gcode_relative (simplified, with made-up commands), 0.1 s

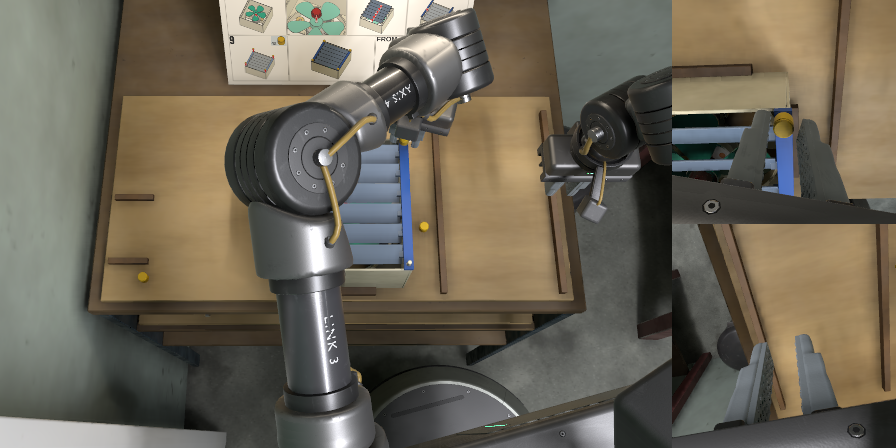R 412 -142 196, 0 0 -100, 25 97 0, 19. L 558 39 155, 0 0 -100, -49 -87 0, 22. Base. Camera 168 260 1045, 30 -9 -95, -25 -97 1

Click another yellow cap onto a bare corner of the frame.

T1 G91 G1 X1.9 Y5.6 Z-3.3 A0.5 B-0.1 C-3.5 S27.9
T2 G91 G1 X-0.5 Y1.0 Z8.7
